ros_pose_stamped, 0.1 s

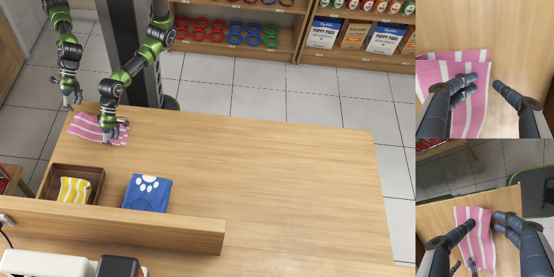R 386 -100 72, 14 -1 -99, -99 6 -14, 31, tips 0 -25 145, 12 24 147, -12 24 146. L 496 92 21, 12 -1 -99, 99 -6 12, 26, tips 0 23 146, 12 -21 146, -12 -21 147. Base. Camera 1303 588 1356, -55 -6 -83, -17 99 4
right_pose: {position: {x: 0.3857, y: -0.0997, z: 0.0719}, orientation: {x: -0.685, y: 0.725, z: -0.051, w: 0.049}}
right_gripper: {position: 0.0312}
right_thumb: {thumb_x: 0.0000, thumb_y: -0.0246, thumb_z: 0.1455}
right_index: {index_x: 0.0115, index_y: 0.0236, index_z: 0.1465}
right_middle: {middle_x: -0.0115, middle_y: 0.0239, middle_z: 0.1464}
left_pose: {position: {x: 0.4956, y: 0.0921, z: 0.0209}, orientation: {x: 0.725, y: 0.686, z: 0.042, w: 0.045}}
left_gripper: {position: 0.0261}
left_thumb: {thumb_x: 0.0000, thumb_y: 0.0225, thumb_z: 0.1456}
left_index: {index_x: 0.0115, index_y: -0.0207, index_z: 0.1464}
left_middle: {middle_x: -0.0115, middle_y: -0.0207, middle_z: 0.1466}
base: {forward: 0.0000, left: 0.0000, turn_left: 0.000}

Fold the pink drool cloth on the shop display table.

right_pose: {position: {x: 0.3954, y: -0.0982, z: 0.0693}, orientation: {x: -0.685, y: 0.725, z: -0.051, w: 0.049}}
right_gripper: {position: 0.0348}
right_thumb: {thumb_x: 0.0000, thumb_y: -0.0264, thumb_z: 0.1455}
right_index: {index_x: 0.0115, index_y: 0.0252, index_z: 0.1465}
right_middle: {middle_x: -0.0115, middle_y: 0.0255, middle_z: 0.1464}
left_pose: {position: {x: 0.4957, y: 0.0922, z: 0.0203}, orientation: {x: 0.725, y: 0.686, z: 0.042, w: 0.045}}
left_gripper: {position: 0.0263}
left_thumb: {thumb_x: 0.0000, thumb_y: 0.0224, thumb_z: 0.1456}
left_index: {index_x: 0.0115, index_y: -0.0210, index_z: 0.1466}
left_middle: {middle_x: -0.0115, middle_y: -0.0210, middle_z: 0.1468}
base: {forward: 0.0000, left: -0.0002, turn_left: 0.000}
